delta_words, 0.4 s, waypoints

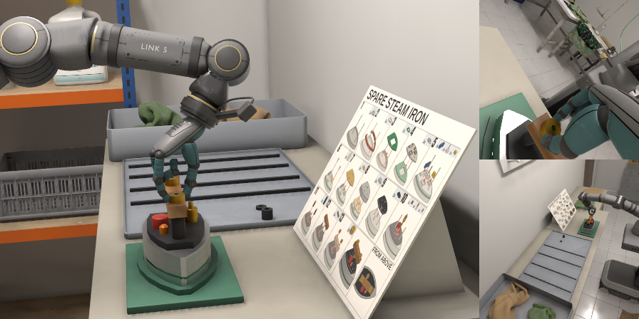R -110 318 1095, 1 100 0, -90 1 -43, 10, tips 12 23 104, 14 55 105, 6 37 53. Base. Camera 467, -1 24 97, 100 4 0

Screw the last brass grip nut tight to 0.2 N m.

R away 1 cw 7 close 10t505512497i501488496m500500500
